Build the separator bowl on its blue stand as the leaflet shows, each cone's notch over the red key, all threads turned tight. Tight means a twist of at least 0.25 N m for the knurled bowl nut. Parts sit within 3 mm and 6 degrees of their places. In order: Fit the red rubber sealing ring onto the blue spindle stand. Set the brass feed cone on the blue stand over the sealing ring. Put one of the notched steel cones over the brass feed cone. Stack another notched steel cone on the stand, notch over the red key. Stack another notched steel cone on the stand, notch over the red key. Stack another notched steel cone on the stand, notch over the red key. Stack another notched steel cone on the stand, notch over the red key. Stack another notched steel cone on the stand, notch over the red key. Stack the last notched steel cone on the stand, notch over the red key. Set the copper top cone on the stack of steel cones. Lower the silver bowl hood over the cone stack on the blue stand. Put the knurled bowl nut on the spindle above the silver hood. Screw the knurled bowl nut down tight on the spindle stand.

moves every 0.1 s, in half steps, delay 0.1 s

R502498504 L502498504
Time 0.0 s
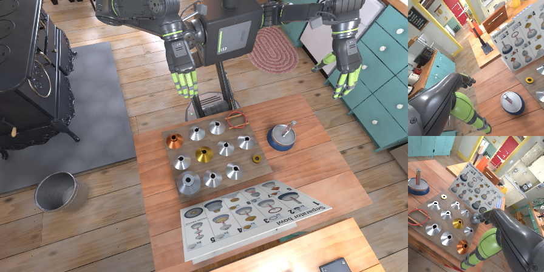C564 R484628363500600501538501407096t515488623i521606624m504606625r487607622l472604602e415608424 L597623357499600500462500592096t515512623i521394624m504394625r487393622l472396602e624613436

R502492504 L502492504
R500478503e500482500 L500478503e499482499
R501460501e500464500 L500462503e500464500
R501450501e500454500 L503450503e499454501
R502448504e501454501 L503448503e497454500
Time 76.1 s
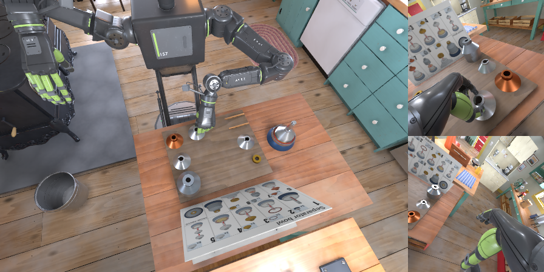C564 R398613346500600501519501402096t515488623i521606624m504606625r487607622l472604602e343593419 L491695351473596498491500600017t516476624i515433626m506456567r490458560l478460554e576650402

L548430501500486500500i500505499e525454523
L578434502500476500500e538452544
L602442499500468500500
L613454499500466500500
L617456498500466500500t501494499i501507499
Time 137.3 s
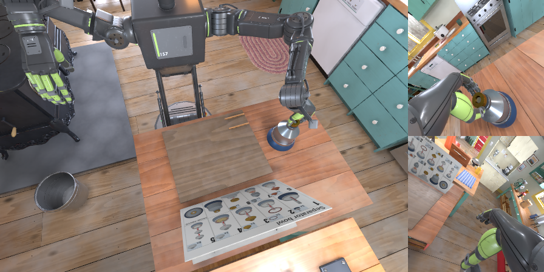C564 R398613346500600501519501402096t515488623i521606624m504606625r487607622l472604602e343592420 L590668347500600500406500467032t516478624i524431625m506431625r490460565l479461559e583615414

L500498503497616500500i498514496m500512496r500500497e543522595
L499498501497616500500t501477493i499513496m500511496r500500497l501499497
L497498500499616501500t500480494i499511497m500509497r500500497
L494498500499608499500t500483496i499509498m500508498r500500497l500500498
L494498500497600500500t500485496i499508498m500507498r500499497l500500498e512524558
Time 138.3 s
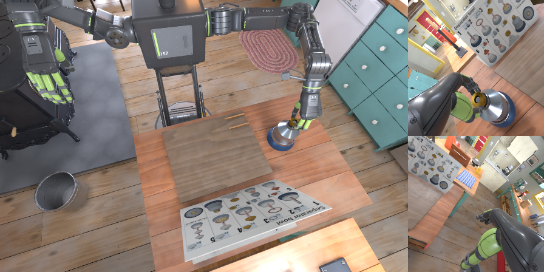C564 R399613346500600501519501402096t515488623i521606624m504606625r487607622l472604602e343592419 L590668346500600501501499600031t514476624i524431625m506431625r490459557l479459552e595626446

L499496499499586499500t503480495i498509498m500509497r500499499
L499496499499594499500r500499499e491508428
L499496499500602500500t501482496m500508498r500499499
L497496497500574500500t500483496i499508498m500507498
L496496499499534499500t499484496
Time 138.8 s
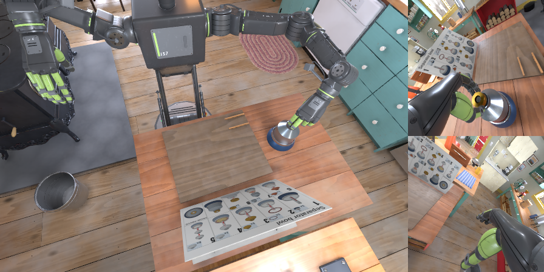C564 R399613346500600501519501402096t515488623i521606624m504606625r487607622l472604602e343592419 L590669346500600500576500565030t517476624i524431625m506431625r490458556l478458551e593627431

Lt498484496i499507498m500505498
L499496501500500500500t498485497
Lt498486497i499506499m500504499
Lt499487497i499506499
L497496500500496500500t499494499i500503499m500502499
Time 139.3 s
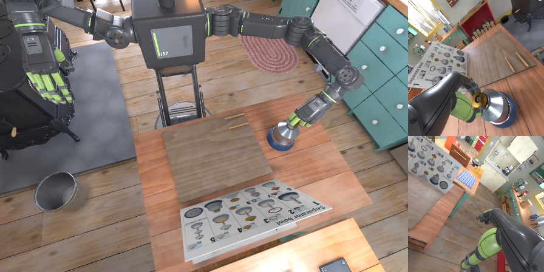C564 R399613346500600501519501402096t515488623i521606624m504606625r487607622l472604602e343592419 L590669346500600500585500553031t516477625i524431625m506432625r490457556l478458551e591627427

L497496500500490500500t500501500i500499500m500499500
L497496500500460500500t500502500i500497500m500497500
L499498501501422499500t500504500i500495500m500495500
L497498506500406500500
L497496506499406501500
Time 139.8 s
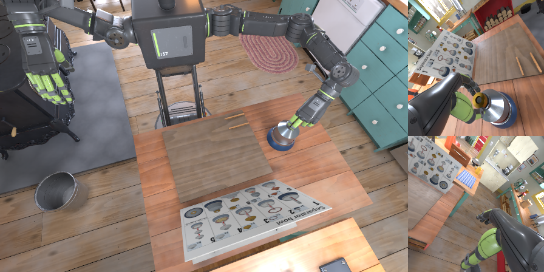C564 R399613345500600501519501402096t515488623i521606624m504606625r487607622l472604602e343592419 L590669346500600501565499576038t516481625i524428625m506428625r490457556l478458551e594628435

L497496503499412501500m500498500r500501502l500501501e504494548
L496498502500414500500i499499500r500502506l501503503
L496498502500416500500t499500500r500501505l501502505
L499500501500414500500r500501503
L500500503500408500500r500500502l500500502
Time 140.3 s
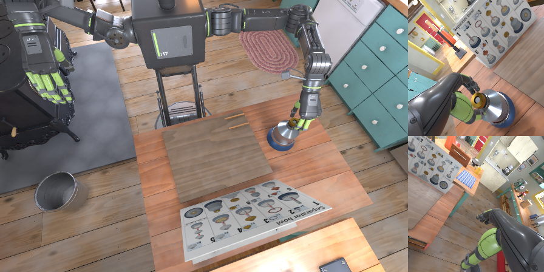C564 R398613346500600501519501402096t515488623i521606624m504606625r487607622l472604602e343592419 L590668346500600500487500599042t516482625i524425625m506425625r490459561l479461554e595628446

L501498501501404501500r500500502l500500502
L500498500501398501500r500500502
L500498500503388500500r500500502l500500502e479464417
L501498501503384500500r500500502l500500502
L501496501501384499500r500500502
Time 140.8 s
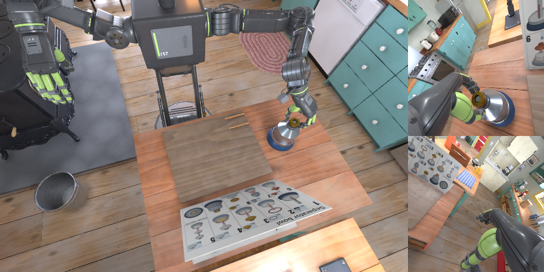C564 R398613346500600501519501402096t515488623i521606624m504606625r487607622l472604602e343592419 L590668347499600500412499548042t515482625i523425625m506425625r490459564l479461557e592622433

L500500503503384500500l500500501e454476402
L500500503504384501500e443460406
L500496503503416500500e453462434
L499494504501464499500
hold
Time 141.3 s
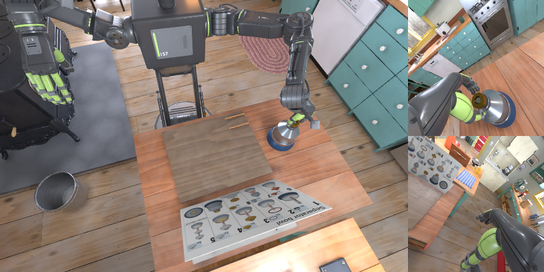C564 R398613345500600501519501402096t515488623i521606624m504606625r487607622l472604602e343592419 L590668346500600500412500453042t515482625i523425625m506425625r490459565l478461559e581614411

L502498504501498501500
hold
hold
hold
hold
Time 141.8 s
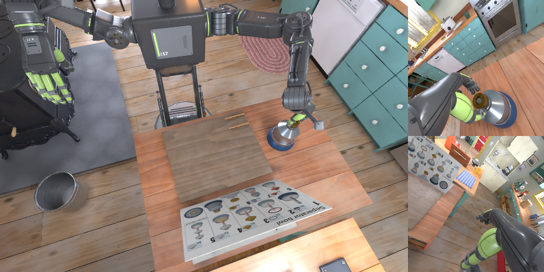C564 R398613346500600501519501402096t515488623i521606624m504606625r487607622l472604602e343592420 L590668347500600500414500450042t515482625i523425625m506425625r490459565l478461559e580614410

L497498503500506500500t500494500i500504500m500505500
L499498501500510500500
L499498501499512499500t500494500i500504500m500505500
L500498503499518499500t500498499i501500500m500499500
L500500503499554501500t500489498i500503500m500503499r500500499
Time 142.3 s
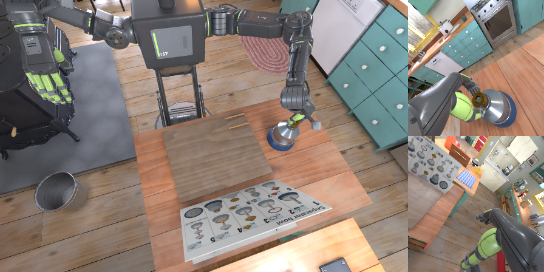C564 R398613346500600501519501402096t515488623i521606624m504606625r487607622l472604602e343592420 L590668347500600500411500455034t515478625i523429625m506430625r490459565l478461559e581614411

L500500503500594503500t501478494i499509498m500509497r500500497l501499498e538502571
L500498503499612501500t502468489i498515496m500514495
L499498504497616500500t502471490r500500497l501499497
L499498501497616500500t501473491i498515496r500500497e536532594
L497498500499616499500t501475492i498514496l500500498
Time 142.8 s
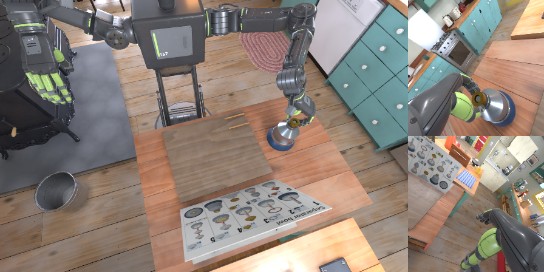C564 R398613346500600501519501402096t515488623i521606624m504606625r487607622l472604602e343592420 L590668347500600500406499533030t516474624i524429625m506430625r490459562l479460557e590617429

L494498500497606500500t501477493i499513497m499511497r500500497l500500498
L494498500497596500500t501480494i499512497m500510497l500500498
L496498499497592500500t501482495i499511498r499499497l500499498
L496498499499588501500t501483496i499510498m500509498l500499498
L496496499499586501500t501485496i499508498m500508498l500499498e500502500
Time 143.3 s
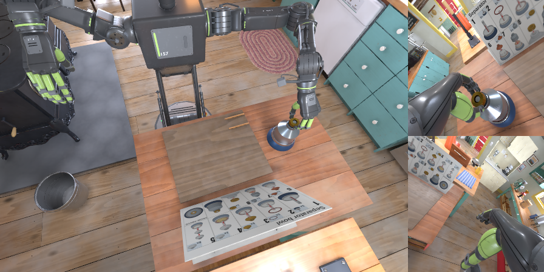C564 R399613346500600501519501402096t515488623i521606624m504606625r487607622l472604602e343592419 L590668347500600501473499596030t515475624i524430625m506430625r490459558l479460553e595625446

L496498499497584500500t502485496r500499498l500499498
L497496500499586499500t502486497i499507499m500507498
L499496499499588499500t502485497i499506499m500506498r500498499e495514444
L499496499499598499500t502483496i499507498
L499496499499598499500
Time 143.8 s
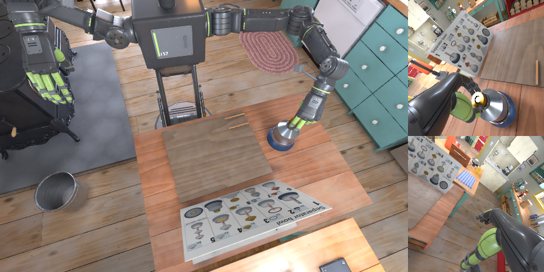C564 R399613346500600501519501402096t515488623i521606624m504606625r487607622l472604602e343592419 L590669346500600501552499586031t516477624i524430625m506431625r490458556l478458551e594627439

L496496499500562500500t500484496
L496496499500522500500
hold
Lt498482495
L497496500500498500500t499487497i499505499m500504499
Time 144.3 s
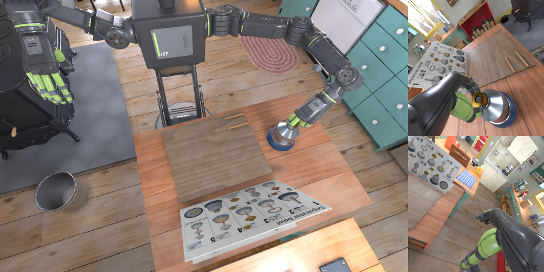C564 R399613346500600501519501402096t515488623i521606624m504606625r487607622l472604602e343592419 L590669346500600500585500553031t517476624i524430625m506432625r490457556l478458551e591627427

L497496500500494500500t500496500i500502500m500501500
L497496500500482500500t500501500i500499500m500499500
L496496502501446499500t500503500i500497500m500497500
L497498503501412499500t501503500i500495500m500495500
L496498504499404501500i500497500
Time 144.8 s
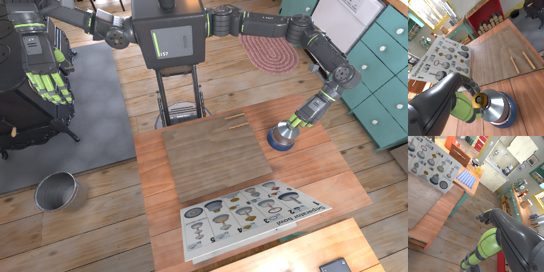C564 R399613346500600501519501402096t515488623i521606624m504606625r487607622l472604602e343592420 L590669346500600501573499568036t516480625i524429625m506430625r490457556l478458551e593628432

L496496504499408501500
L497498503500414500500t499501500m500499500r500501502l500501501
L499498501500414500500i500499500m500499500
L499498501499414501500t498500499m500499500r500502506l501502505
L499498501500412500500r500501503l501501503
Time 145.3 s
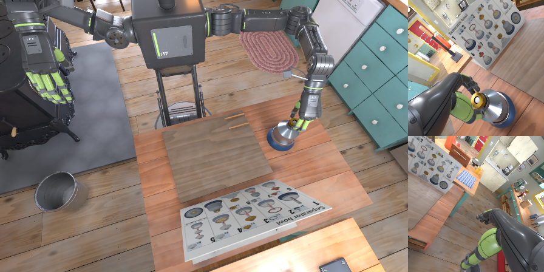C564 R398613346500600501519501402096t515488623i521606624m504606625r487607622l472604602e343592419 L590669346500600501496499600041t517482625i524426625m506426625r490458557l478459552e595629446

L499498501500406500500r500503504l501501506e495480468
L500498500500402500500t499500500m501499500r500502504
L500498500501394499500l500501504
L501498501503386500500
L503498500503382500500r500499501e467472401
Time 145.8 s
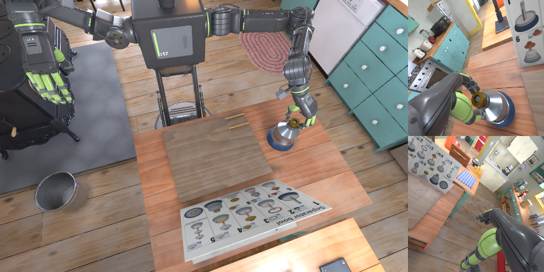C564 R398613346500600501519501402096t515488623i521606624m504606625r487607622l472604602e343592419 L590668347500600500420500560042t515482624i524425625m506425625r490461564l479461559e593625436

L501498501503382500500r500499501
L500500503503382500500r500499501e450470404
L499500504503394500500e446460417
L500494503501436499500
L499494504500478500500e487486485
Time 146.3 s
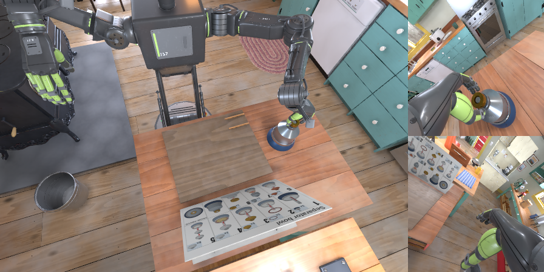C564 R398613345500600501519501402096t515488623i521606624m504606625r487607622l472604602e343592419 L590669347500600500409500459042t515482624i524425625m507425625r490460566l478461560e582617412

hold
L500498503
Lt500495500i500504500m500505500
L500498503501506501500
L499498504500510500500i500505500m500505500
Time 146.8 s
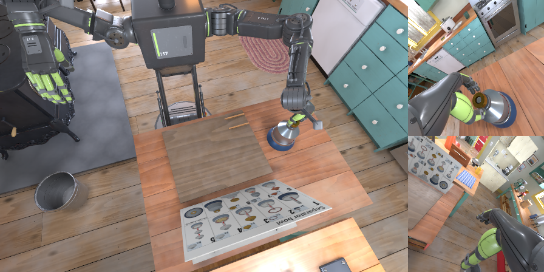C564 R398613346500600501519501402096t515488623i521606624m504606625r487607622l472604602e343592420 L590668347500600500413500450040t515481624i524426625m507426625r490460566l478461560e581615410

L500496506500512500500t499500500i499500500m499500500
L502498504500522500500t500490498i499504499m499504498r500500499l501499499
L500498503500558500500t501479495i499509498m499509497r500500497l501500497
L500498503499594501500t502471491i499513497m500512496l501500497e538502574
L500498503499612501500t502470490i498515496m500512496r500500497l501500497
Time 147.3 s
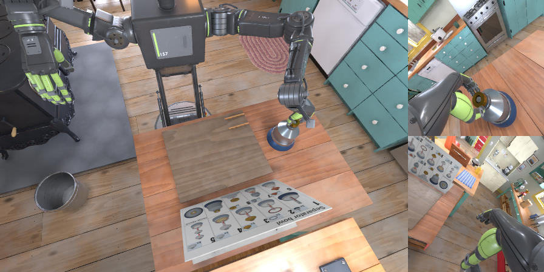C564 R398613346500600501519501402096t515488623i521606624m504606625r487607622l472604602e343592420 L590668347500600500404500473031t516477624i523430625m506431624r490460564l479461558e584615415

L499500501497616500500t502472490i498514496r500500497l501500497
L497500500497616500500t501472491i498516496m500513496
L494498500499616499500t501474492i498515496r500500497l500500498e526534587
L494498500500608500500t501477493i498514497m500512496l500500498
L494500500499598501500t501480495i499512498m500510497r500499497
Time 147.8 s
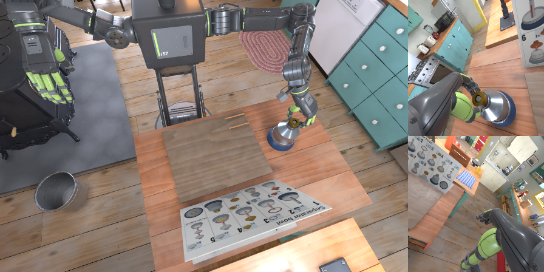C564 R399613346500600501519501402096t515488623i521606624m504606625r487607622l472604602e343592419 L591668347500600501429500570030t515475624i524430625m506431625r490460560l479461554e594622439

L493498499499592501500t501483496i499510498m500509497l500499498
L494498500497588500500t502485496i499509498m501508498
L494500500499586501500t502489497i499507498m501506498r499499499
L494498500499586501500t503490498i499506499m501505499l500499499
L494498500499586501500t503489498m500506498r499499499
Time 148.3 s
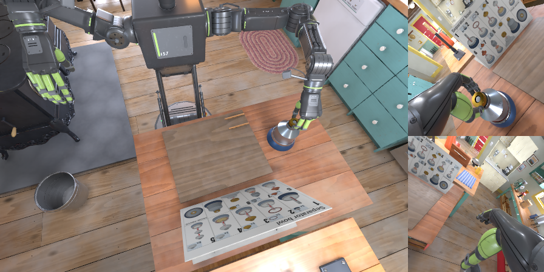C564 R399613346500600501519501402096t515488623i521606624m504606625r487607622l472604602e343592419 L591669347501600501507499600031t514476624i524430625m506431625r490459557l479460552e595627446

L496496499500588500500t503484496i499508498m500508497r500498499l500499500
L496498499500598500500t503484496l500499500
L496498499499596501500m500507498
L497496500499560501500
L496496502t501482496i499508498m500507498
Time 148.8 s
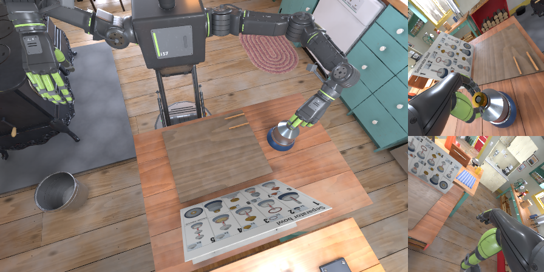C564 R399613346500600501519501402096t515488623i521606624m504606625r487607622l472604602e343592419 L590669346500600500580500560030t516477624i524431625m506432624r490457556l478458551e592626430

Lt501481495
hold
Lt501487497i499506498m500505498
L496496502500494500500t500496500i500502500m500501500
L496496502500482500500t500501500i500499500m500499500
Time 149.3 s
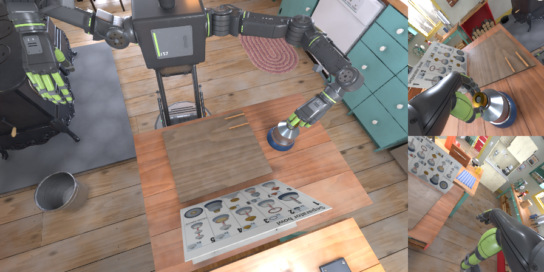C564 R399613346500600501519501402096t515488623i521606624m504606625r487607622l472604602e343592420 L590669346500600500585500553030t516477624i524431625m506432625r490457556l478458551e591626427

L497498503500446500500t501503500i500496500m500497500
L499498504501414499500t501504500i500495500m500495500
L497496506500406500500
L497496503497410500500t500501500m500496500r500502502l500501502
L496498502497412500500i500499500r500503504l501502503
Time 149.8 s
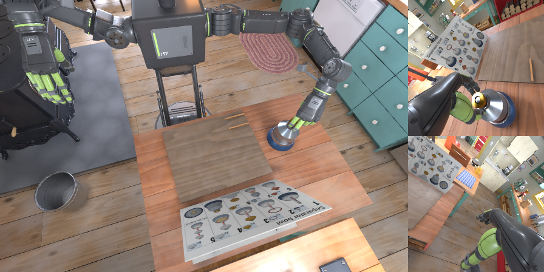C564 R398613346500600501519501402096t515488623i521606624m504606625r487607622l472604602e343592420 L590669347500600501545499589040t516482625i524426625m506428625r490457556l478458551e595628441

L496498502499414501500t499500500r500502506l501502505
L499498501500414503500r500501505
L499498501501412501500
L499498501501408499500r500500502l500500502e495478468
L500498500501402499500r500500502
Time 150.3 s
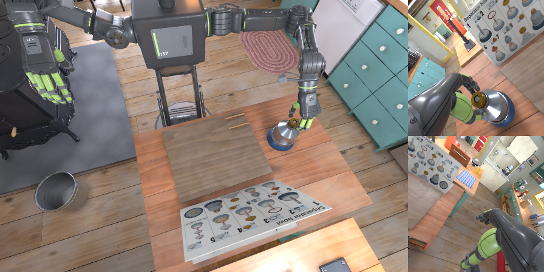C564 R398613346500600501519501402096t515488623i521606624m504606625r487607622l472604602e343592419 L590669347499600500466499594042t515482625i524425625m506425625r490460563l479461556e595628445

L501498501500396500500r500500502l500500502
L501500501501388501500r500500502
L503498503503382500500e467470401
L503498503503382500500l501500501
L500498503503382500500e451470403
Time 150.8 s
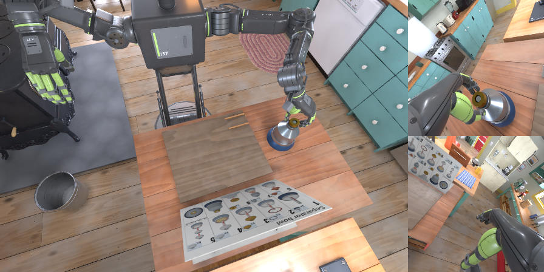C564 R398613346500600501519501402096t515488623i521606624m504606625r487607622l472604602e343592419 L590669347499600499403499522042t515482625i524425625m506425625r490460566l478461559e590621427

L499500504504392501500e445456413
L500494503503430500500
hold
L499498504500496500500
hold
